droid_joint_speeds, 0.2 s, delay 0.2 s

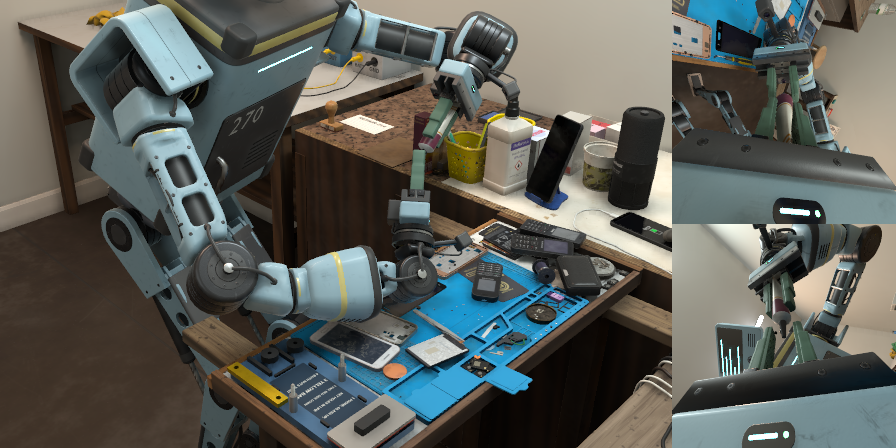R joints 68 23 -65 81 4 75 -24, 430 4 986, -28 67 69, -27 63 -73, 26. L joints 93 41 -57 114 106 -68 -120, 437 45 1020, -11 -77 -63, -6 -63 78, 21. Torso joints 400. Base. Camera 945 -1145 1535, -45 76 -47, 86 51 0

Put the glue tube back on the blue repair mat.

[0.10, 0.11, 0.05, 0.11, -0.32, -0.12, -0.30, 0.74, 0.00, 0.00, 0.00, 0.00, 0.00, 0.00, 0.00, 0.85, 0.000, 0.000, 0.000, 0.00]
